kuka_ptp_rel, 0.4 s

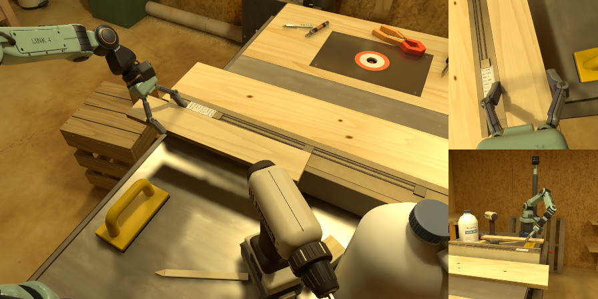R joints 2 62 -26 71 28 61 -87, 387 -254 999, -37 -50 -79, -74 67 -7, 69. Camera -173 -257 1517, 64 -12 -76, -23 -97 -4

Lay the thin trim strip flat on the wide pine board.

PTP_REL {A1 8.53, A2 1.62, A3 -3.81, A4 -7.91, A5 -6.84, A6 -6.80, A7 -5.17}
GRIP(59.7)
